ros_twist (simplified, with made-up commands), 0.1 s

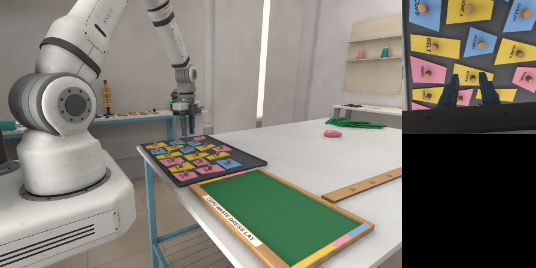R 491 232 102, 1 -3 -100, 98 19 0, 31. Base. Camera 54 -505 318, 54 80 -25, 83 -56 0

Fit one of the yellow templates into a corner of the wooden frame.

twist: {linear: {x: 0.007, y: 0.187, z: -0.071}, angular: {x: -0.01, y: -0.03, z: -0.62}}
gripper: {position: 0.031}
cmd_vel: {linear: {x: 0.000, y: 0.000}, angular: {z: 0.00}}
